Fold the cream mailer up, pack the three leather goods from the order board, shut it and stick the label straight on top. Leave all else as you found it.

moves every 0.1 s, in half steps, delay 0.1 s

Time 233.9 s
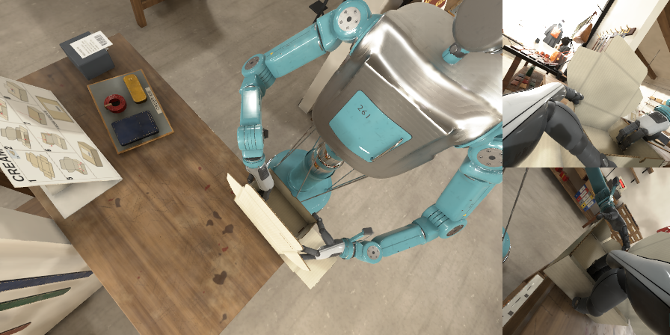C568 R537699303483598492565505424031t515525624i521570624m504571624e534663392 L572689267428517567570517570096t518523617i521385620m504384620e689676276

Rt500507499i500495499 Lt499499501
R502506499t501509499m500497500
Rt501510498i500495500
Rt501511498i500494500m500497500
Rt501513497i500493499m500497499 Lt499497500
Rt501515497i499492498m500496499
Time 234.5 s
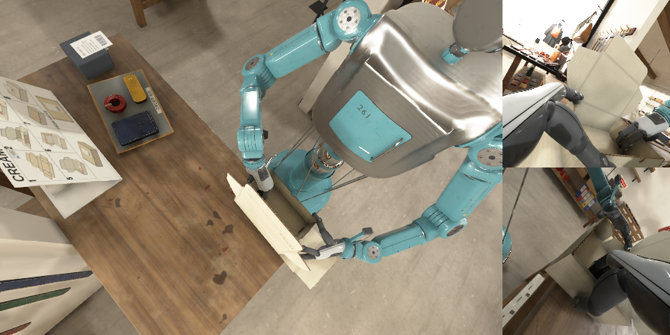C568 R537700303483598492565505424025t515526624i521566625m504567624e535664392 L572689267428517567570517570096t517523618i521385620m504384620e690676276

R500504500t502517496i499491498m500496499 Lm497503500
R498504501m500496499 Lt500499500
R498502501497498497500t502518495i500490497m500496499
R497502503494498494500t502518495i500489497m500495499
R497500503491498490500t502520494i500488496m500494498 Lt502501500
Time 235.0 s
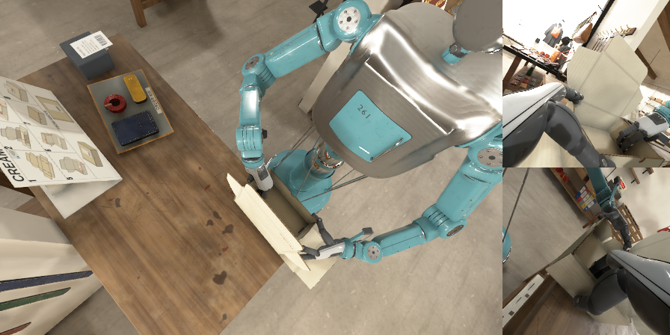C568 R537700303485598491565503424022t515528624i521566625m504566624e534664393 L572689268428517567570517570096t518521618i521384620m504384619e690676276

R495498506489498491500 Lm497503501
R495498506489498491500t502521493i500486495m500493497
R495496506489496491500t502521493i499484495m500492497
R495494504489496491500
R495496504488498489500t502519493i499485495m500492497
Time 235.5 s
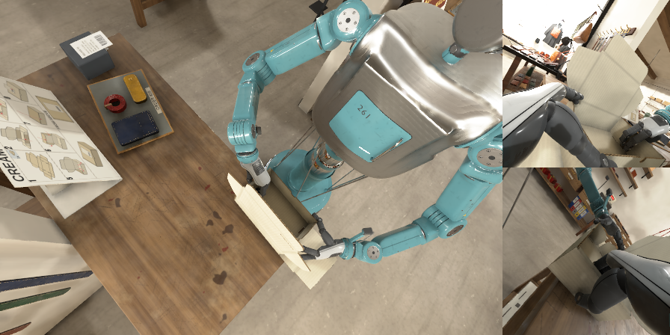C568 R536700305493598482567491426014t515534622i521563624m504563624e535664397 L572689267428517567570517570096t519522617i521384620m504385619e690676276

R497496503488498489500t503519493i500486495m500493497
R499498503491498490500t503519494i500486495m500493498
R498500501494498494500t503518493i499488495 Lm497502502
R500502500501500502500t503519493i499486495m501494499
R503506497509502510500t503520491i499484493m501492497
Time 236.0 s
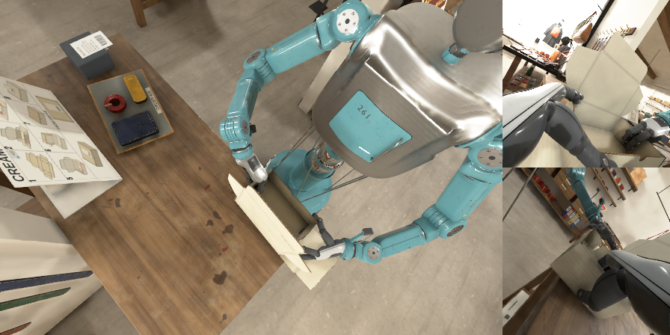C568 R535700305499597475567482428004t515539622i520558623m504559623e536665400 L572689267428517567570517570096t519522617i521384620m504384620e690676276

R503508495517504516500t503522491i500483493m501491497 Lt500500501
R503508495522504518500t503524489i499482492m500491496 Lm497502500
R503506495523506520500
R503508495522506518500t503526488i499482492m500491496 Lt500499500
R501508496514504512500t504527487i501482492 Lt499498500
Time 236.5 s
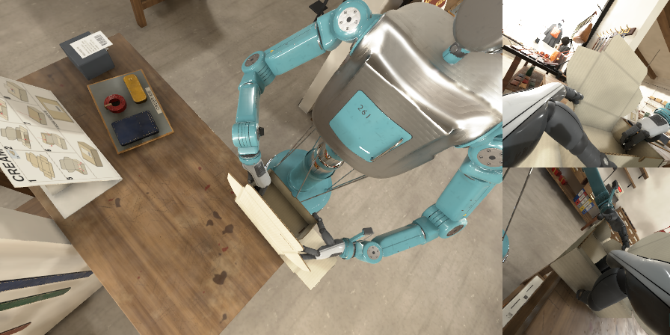C568 R536700305485598491565503424003t515538622i519556623m504557623e534663395 L572689268428517567570517570096t518523618i521384620m504384620e690676276

Rt504529486i500482492m500491496
Rt503531484
Lt501500500
Rt503525489i498486494m501493497
Rt501509497i500495498m501498499
R499504498t501499500i501500500m500501500 Lt501500500
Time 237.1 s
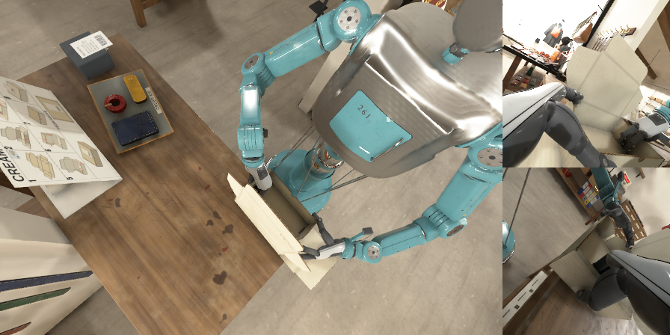C568 R536700305481598495564508424003t515538623i521556623m504556623e534663393 L572689268428517567570517570096t518522617i521384619m504384620e690676276

R501502497499500496500t501499500i502501500 Lm497503500
R501500497494498495500t501499500i501502500m500502500
R501496497491498492500t500499499i501503500m500503500
R503492497489498491500t500494500i500507501m500507501 Lm497502500
R501488497489498491500t500492500i499508501m500508501
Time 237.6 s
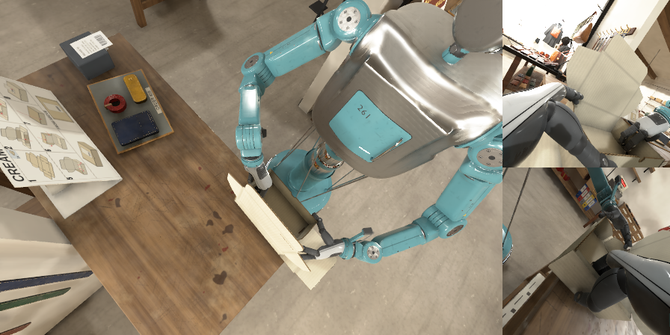C568 R536700304485598490565502424012t516532623i523559623m504559623e534663394 L572689267428517567570517570096t519522617i521384619m504385619e690676276

R501484497489498491500t500492501i499507502m500507502
R500482500491496490500t499495501i499504501 Lt501500501m497501501
R500482500491496492500t499499500i499503500m500502501 Li501498498
R498488501494498495500t500501500i499501500 Li501498498m497501501
R500496500i499501500m500501500 Lt499498500i500498498
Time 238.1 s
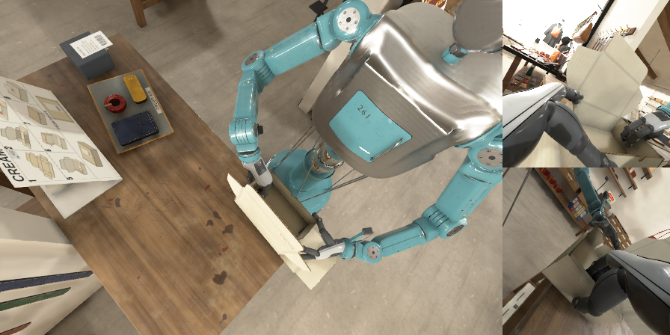C568 R537696303493598482567491426028t515524624i522567625m504567625e534663396 L572689267428517567570517570096t519523618i521384619m504384619e690676276

hold
Lt498498500
Lt500499500
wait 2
R499502498
hold
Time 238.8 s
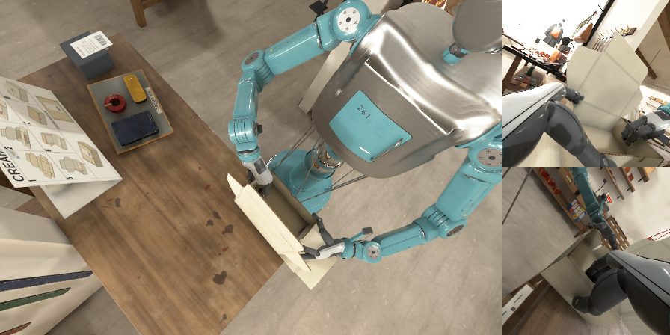C568 R537695303493598481567490426028t515525624i521568625m504568625e534663397 L572689268428517567570517570096t519521618i521385620m504384620e690676276

hold
R500500500 Lt500501500
hold
R500486500 Lt499501500
R501462502503502501500
R497444505
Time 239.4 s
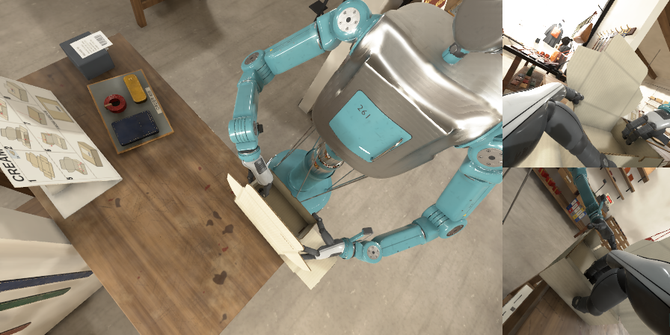C568 R537693303493598481567490426028t515525624i521568625m504568625e534663396 L572689268428517567570517570096t518522617i521385620m504384620e690676276

R496440508503500503500
R490454514
R480474523503500501500 Lt499499500
R480496523
R486514515
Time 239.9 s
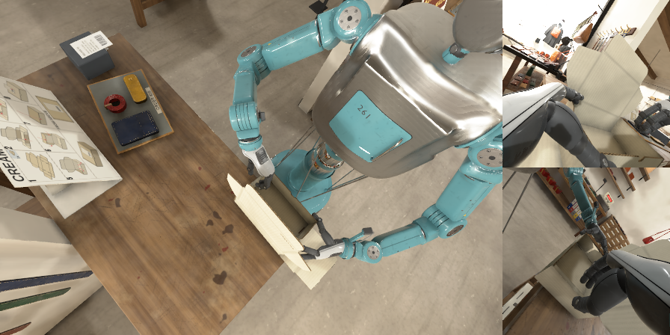C568 R534682308491598483567493426028t515525624i521568625m504568625e529658398 L572689268428517567570517570096t517522617i521385620m504384620e690676276

R495522506 Lm496501501
R498522501
R499520498 Lt501500500
R498524501 Lt500500501
R498528501i501502501 Lt499500500
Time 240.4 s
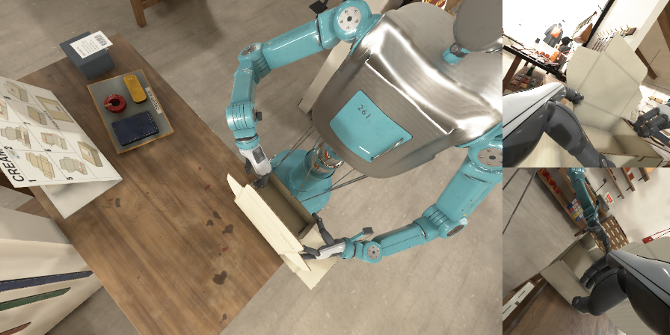C568 R533685308492598482567492426027t515525624i521566624m504568625e530659399 L572689268428517567570517570096t518522618i521385620m504384620e690676276

R497528503 Lt498500500m497502500
R497530503i501503502
R497528503
R497524503m500501502
R495522506i500498500m500501503
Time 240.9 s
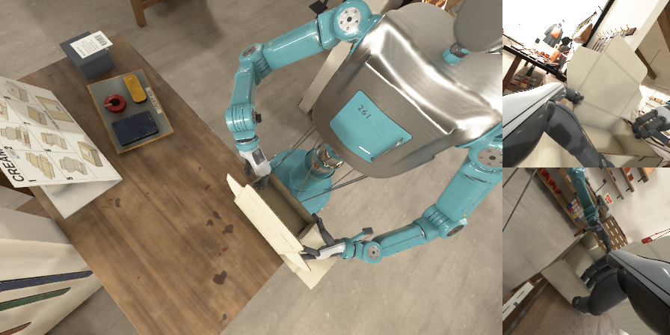C568 R533687308492598481567491426029t515525624i522571626m504568623e531660400 L572689268428517567570517570096t516522618i521385620m504384620e690676276

hold
Ri500498499m500498501 Lm497501500
Ri500497499
Rm500497500
Ri499497499m500497499
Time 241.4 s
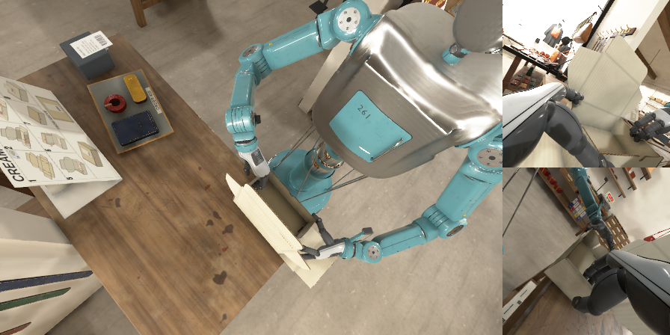C568 R533690309491598483567493426030t515525624i522570626m504570627e531660400 L572689268428517567570517570096t516522618i521385620m504384620e690676276

Ri499496499m500497499
Rm500497499
Rm500497499
hold
R500490500 L499504503t500495503i500509504m499505503
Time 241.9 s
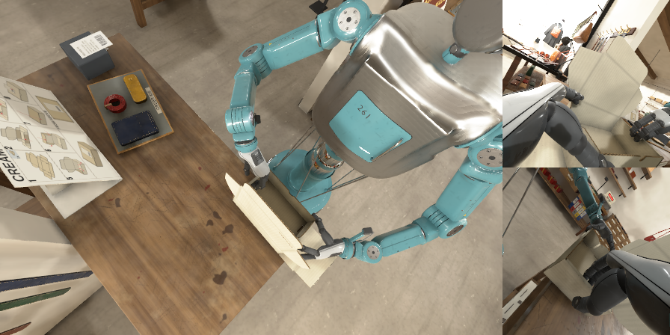C568 R533690309491598483567493426028t515525624i521568625m504569626e531660400 L572689268428517567570517570096t516522618i521385620m504384620e690676276

R500468500m500498499 L495504506m500504503
R507454487 L492504509t500497502m500505503
R522458462501502504500i500501500m500501499 L491504511t500501499m499506503
R539470436500504506500m500502500 L492502509m499506503
R549482420500504508500 L495496510t500498500m498501500
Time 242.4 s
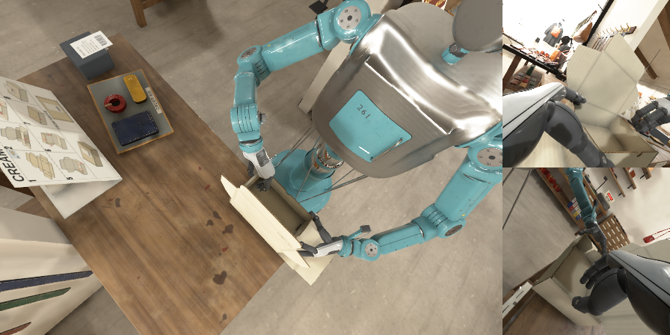C568 R536682304489598484566495425027t515525624i521567625m504567625e530658396 L570689269428517567570516570096t516520619i521394624m506388623e689676276

R550500419499502509500 L500484508t500483505i500510503m498505500e509488482
R548524426499502509500i500501500 L506470505t500467507i500521505m499511501e516480472
R535552445500502506500 L518458490t501455504i500530504m500515501
R516580472499502504500 L534452468t501465501i500522502m500512501
R505590494 L549452449499502498500t500519498i501480495m500494501
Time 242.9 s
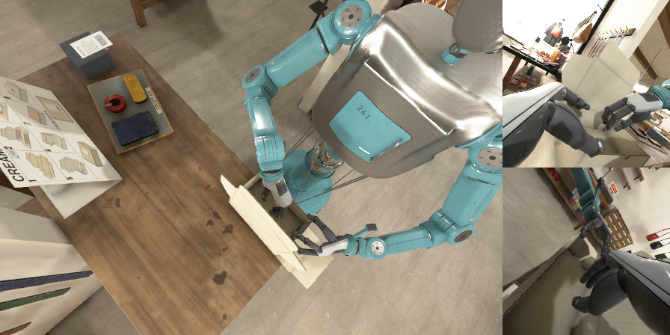C568 R547690285482597484564500423028t515525624i521568625m504568625e536662378 L574681267428518567570515570050t516479625i521423629m504404624e694670270

R501576502 L559458442496506495500
R501554502 L561466441491512492500
R500538500 L555478447485518486500t500513498i500492498e531440457
R501526502 L549484456482520483500t500505499e523436453
R497522503i501503501 L546490459480520481500e517440459
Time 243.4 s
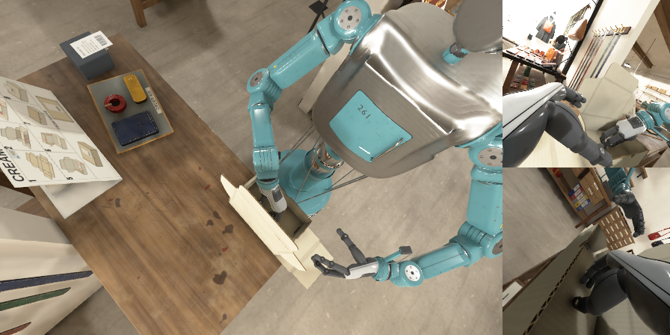C568 R547701285482597483564498423028t515525624i521567624m504568625e539665380 L588673255437529572577515562096t515511623i522394624m504394625e703659262

Rt501505500i501501501m500499500 L544492459480522481500e513448467
Rt501509498i501498500m500498499 L544490459480522481500e508452470
Rt501513497i500495499m500496499 L537492465485518484500
Rt501512497i500496499
Rt500504499i500498500m500499500 L505500494
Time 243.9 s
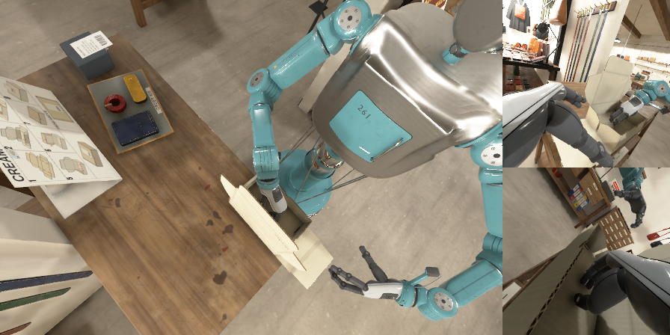C568 R548702285482597482564498423016t516534622i521564623m504566624e539666380 L600672245455549575588511546096t516512623i521394624m504394625e706646253

Rt499490502i501505502m500503501
Rt499489503i501506503
Ri501506503
Rt500493502i501507503
hold
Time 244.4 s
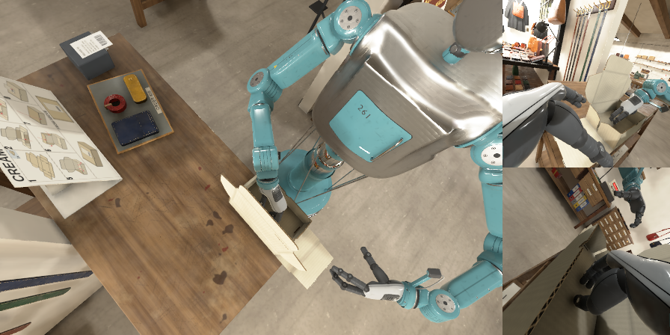C568 R547701285482597482564497423023t514528624i521565625m504568625e539666380 L600672245456549575588511545096t516512623i521394624m504394625e706645253

Rt501495501i501508502
Rt501495501
Ri501509502
Ri501510502
Rt502495500
Ri502511502
L501508496497502499500t500492501i500508501m500505500
Rt501497501i502511502 L509522487t500487501i500513501m500511500
Ri501511502 L514532479497504497500t500486501i500514501m500512500
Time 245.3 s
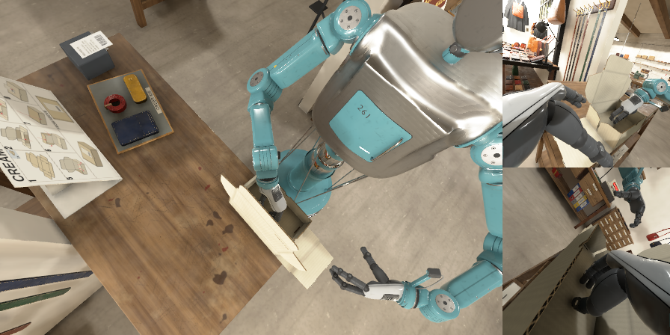C568 R547701285482597482564497423029t516523624i521566625m504568625e539666380 L600672245456550575589511545096t516511623i521396625m504395625e705646253

Ri501512502 L518536476497504497500i500512500m500512500
Rt500498501 L518536476495504497500i500511500m500512500
Rt500499500 L518536476497502497500i500504500m500511500
L518536476497502497500t499499498i500504500m500505500
Ri501512501 L518536476497504497500t499493499m500503500
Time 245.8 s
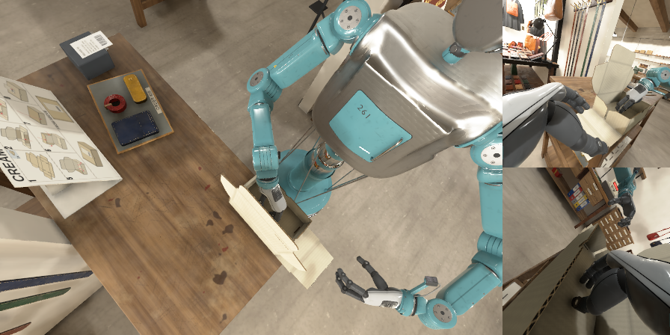C568 R547701285482597482564498423028t515524625i521567625m504568625e539665380 L605681240459553574590510542066t516496625i521416625m504414625e704648254

L516538476495504497500t500492500i500507499m500503499
Rt500499500i501513502 L512540479497504497500t500499500i500501500m500501500
L509542482497502497500t500499500
L504542486497502497500t500499500
L498542492
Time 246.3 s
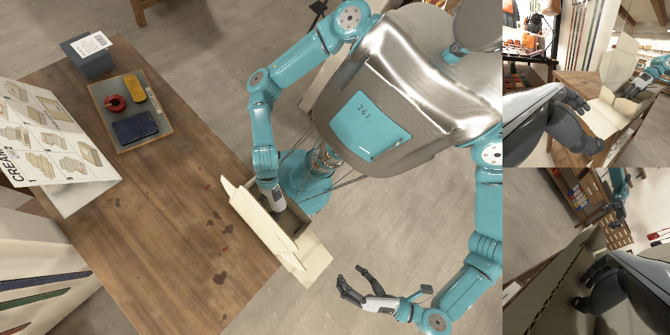C568 R547701285482597482564498423028t515524624i521568625m504568625e539665380 L609691234463556574592510539058t515491624i521419625m504417625e700652254

Rt500500501 L492542494
L491544497
Ri501513502 L489542497
L489542497
L489544497e473512502
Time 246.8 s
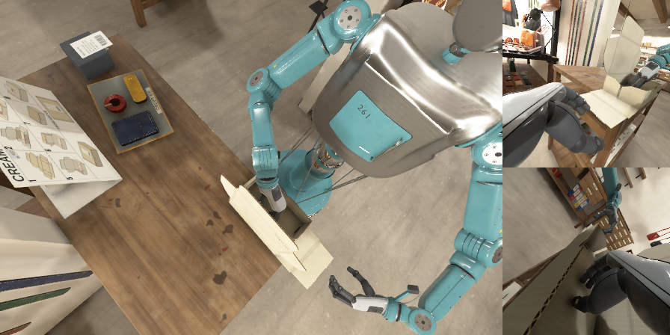C568 R547701285482597482564498423028t515525625i521568625m504568625e539665380 L608702234464557574592509538057t515489624i521418626m504417625e693657255

Rt500499500 L489536499
L493518498
hold
Ri501513502
hold
hold
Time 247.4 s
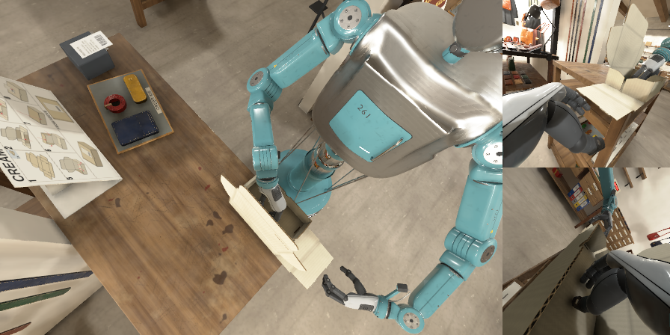C568 R547701285482597482564498423028t515525625i521568625m504568625e539665380 L606708234464557573592509538057t515489624i521418626m504417625e689659256

hold
L499502496
hold
L499502496
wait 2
Rt500499499 L488506508
L477510520
L474510525
Rt500501500 L477502522
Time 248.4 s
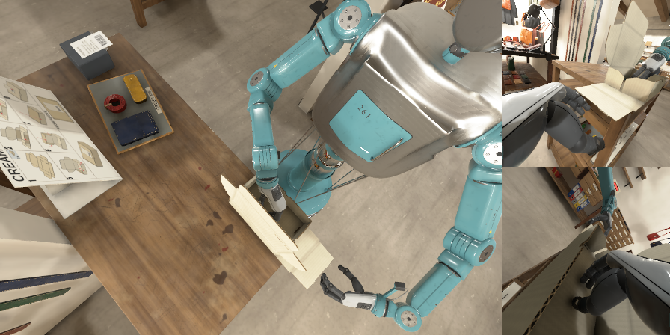C568 R547701285482597482564498423028t515525624i521568625m504568625e539665380 L604709235464557574592509538057t515489624i521418626m504417625e688660256

L485482513
L492462507i500499500
L490448509i501498500
Ri502515502 L487440512i501497500
L484438515498504501500
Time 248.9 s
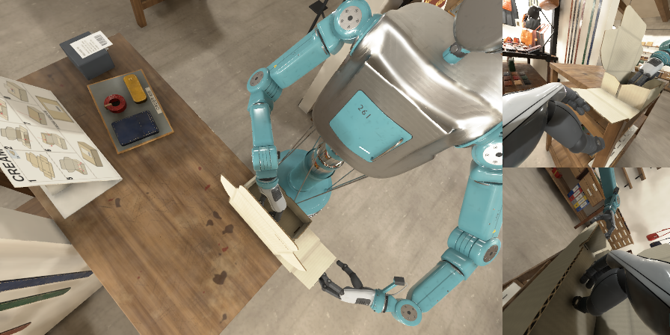C568 R547701285483597482564497424027t515526624i521567625m504568625e539665380 L601701239463557573592509539056t515489624i520419625m504417625e693657256

L481440519496506501500i501497500e516472485
L480452517492508502500
Ri502515502 L481464512489512504500
L483472512485514507500i501498500
L483474512485514507500
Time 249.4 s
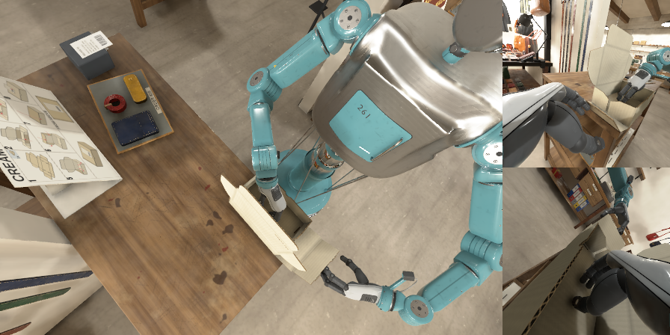C568 R547701285483597482564497423027t515526624i521568625m504568625e539665380 L597689243466561572593513533057t515489624i521417625m504417625e695653253

L483476512485512507500
L481478512485512507500
L479478515483514507500i500501500
Ri501516502 L478478515484514509500
L476482518486512509500
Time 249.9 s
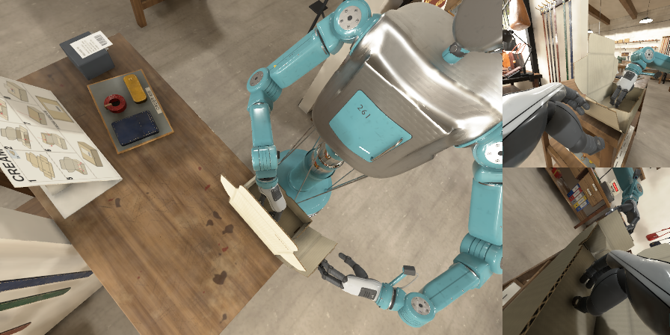C568 R547701285483597482564497423027t515526624i521568625m504568625e539665380 L592682247471570565596524518058t515489624i521416625m504417625e692652251

L474484518486512509500
L474486518486512510500
L475486520486512510500
L473490521486510510500
L471494522487510512500
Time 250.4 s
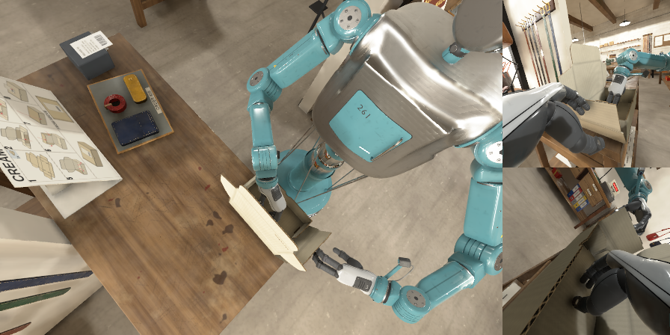C568 R547701285483597482564497423027t515526624i521568625m504568625e539665380 L587678252471575560594533505057t515489624i521417625m504417625e688653251

L471496522487512512500
L473496521487512512500
L474500518487512512500
L477502513486512515500
L478504511486512515500
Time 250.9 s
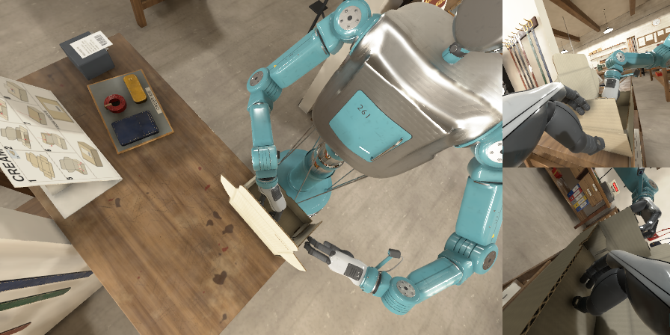C568 R547701285483597482564497423027t515526624i521568625m504568625e539665380 L580677257468578553590543491057t515489624i521417625m504417625e682656251

L480506510488512514500
L480508510488512514500
L482510510490512516500
L483510507492512515500
L484512509490512516500
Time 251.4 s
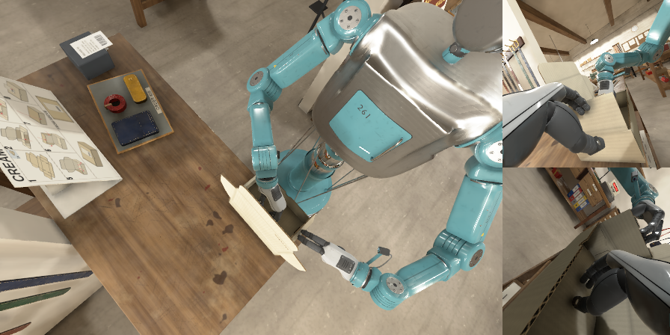C568 R547701285483597482564497423027t515526624i521568625m504568625e539665380 L575678261462579548581553475057t515489624i521418625m504417625e677659253

Ri501517502 L478518511486516517500i500498500
L474522512483520518500
L476520510481520514500e465500502
L481516506480516508500
L485514505480516504500
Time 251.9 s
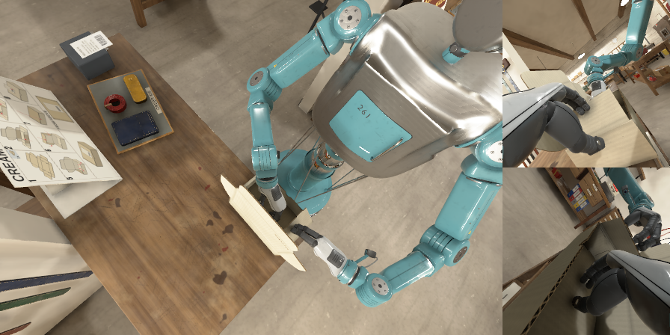C568 R547701285483597482564497423027t515526624i521568625m504568625e539665381 L569682263457579544567560457057t515489624i521418625m504417625e669662256

L485514505480514504500
Ri502517502 L487512504481510500500
L490512503482508495500
L490514503482506495500
L490514503482504495500
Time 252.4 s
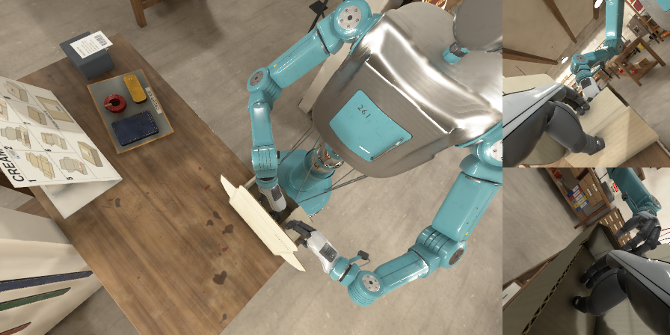C568 R547701285483597482564497423027t515526624i521568625m504568625e539665381 L566685265460585534560552440057t515489624i521416625m504417625e664660255

L492514502481504493500
L494512502479504492500
L494514502479502492500
L494514500481502493500i500501500
L496510499
